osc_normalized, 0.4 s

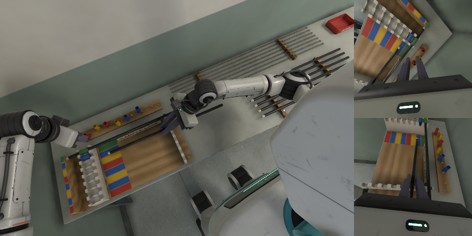R 469 121 63, 12 65 -75, 98 -18 0, 17. L 561 395 169, 20 -2 -98, 76 63 14, 20. Base. Camera 201 147 775, 37 -13 -92, -50 -86 -8

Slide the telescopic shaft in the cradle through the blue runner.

[0.001, 0.001, -0.003, 0.000, 0.000, 0.000, 1.00, 0.000, 0.000, 0.000, 0.000, 0.000, 0.000, 0.69, 0.000, 0.000, 0.000]
